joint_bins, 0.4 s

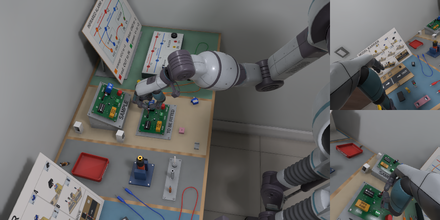R joints 34 21 -27 119 8 -90 31, 629 -103 70, 0 0 -100, 100 5 0, 0, tips 24 46 134, 28 70 135, 9 55 80. L joints -2 46 45 134 60 -91 9, 434 517 257, 0 0 -100, -100 0 0, 119, tips 21 13 152, 30 -130 154, 6 -130 154. Torso joints 512. Base. Camera 365 715 1091, 15 -62 -77, -97 -23 0

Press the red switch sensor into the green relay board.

128 128 128 126 128 130 128 0 128 129 127 128 128 128 128 128 128 128 128 128 128 128 128 128 255 128 128 128 128 128 128 128 128 128 128 128 128 128
